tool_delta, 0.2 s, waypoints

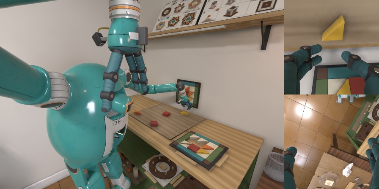R -33 83 292, 0 100 0, 39 0 92, 126, tips 0 -75 146, 12 74 147, -12 74 147. L 393 450 1122, 39 87 31, -55 -5 83, 36, tips 0 27 145, 12 -26 147, -12 -26 147. Base. Camera 534, 0 28 96, 100 0 0

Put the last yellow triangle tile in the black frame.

R500500500 L500501502504511532501t500499500i500500500m500500500 B500500500
